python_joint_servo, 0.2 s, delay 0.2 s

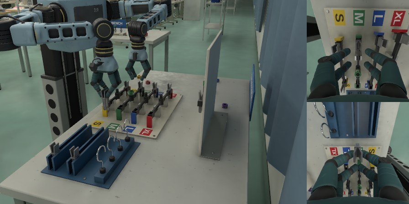R joints 82 71 -82 116 -93 92 35, 425 -297 167, 0 -2 -100, -98 -18 0, 8, tips 19 -12 130, 19 12 131, -19 7 128, -19 -5 128. L joints 96 25 -104 116 -91 77 101, 358 28 122, 0 0 -100, 98 18 0, 32, tips 18 24 131, 19 -24 131, -19 -24 131, -19 23 131. Torso joints 728. Base. Camera 1000 -1007 523, -44 80 -40, 88 48 0
right.servo_j([1.435, 1.239, -1.429, 2.024, -1.621, 1.608, 0.604])
right.gripper.move(0.008)
right.move_thumb(0.019, -0.012, 0.130)
right.move_index(0.019, 0.012, 0.131)
right.move_middle(-0.019, 0.007, 0.128)
right.move_ring(-0.019, -0.005, 0.128)
left.servo_j([1.669, 0.430, -1.818, 2.019, -1.580, 1.347, 1.760])
left.gripper.move(0.032)
left.move_thumb(0.018, 0.024, 0.131)
left.move_index(0.019, -0.024, 0.131)
left.move_middle(-0.019, -0.024, 0.131)
left.move_ring(-0.019, 0.023, 0.131)
torso.move(0.728)
base.move(0.000, 0.000, 0.000)

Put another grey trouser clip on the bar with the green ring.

right.servo_j([1.412, 0.993, -1.438, 2.133, -1.651, 1.622, 0.955])
right.gripper.move(0.000)
right.move_thumb(0.019, -0.003, 0.127)
right.move_index(0.019, -0.003, 0.124)
right.move_middle(-0.019, 0.001, 0.125)
right.move_ring(-0.019, 0.002, 0.125)
left.servo_j([1.653, 0.425, -1.834, 2.015, -1.606, 1.332, 1.765])
left.move_middle(-0.019, -0.023, 0.131)
left.move_ring(-0.019, 0.024, 0.131)
